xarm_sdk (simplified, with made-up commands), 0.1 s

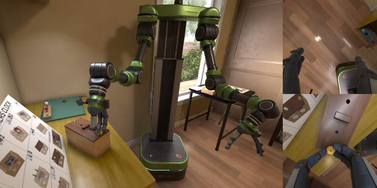R 702 -426 934, 0 0 -100, -99 14 0, 15, tips 0 -16 146, 12 16 146, -12 16 147. L 612 282 767, 22 -6 -97, -25 -97 0, 126, tips 0 75 145, 12 -74 147, -12 -74 147. Base. Camera 1159 -273 1258, -94 2 -34, 1 100 3
right.set_servo_cartesian([701.7, -426.0, 933.5, 179.8, -0.1, -98.1])
right.set_gripper_position(101)
right.move_thumb(0.0, -16.0, 145.8)
right.move_index(11.5, 15.7, 146.3)
right.move_middle(-11.5, 16.3, 147.3)
left.set_servo_cartesian([612.4, 281.9, 766.8, 180.0, -13.4, -14.4])
left.set_gripper_position(850)
left.move_thumb(0.0, 75.2, 145.4)
left.move_index(11.5, -74.1, 146.5)
left.move_middle(-11.5, -74.1, 146.5)
base.move(0.0, 0.0, 0.0)

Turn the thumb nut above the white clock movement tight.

right.set_servo_cartesian([702.5, -425.0, 940.4, 180.2, -0.3, -96.6])
right.set_gripper_position(72)
right.move_thumb(0.0, -15.1, 145.0)
right.move_index(11.5, 13.7, 145.8)
right.move_middle(-11.5, 11.3, 145.4)
left.set_servo_cartesian([612.7, 282.0, 766.5, 180.0, -13.4, -14.4])
base.move(0.1, 0.1, 0.0)
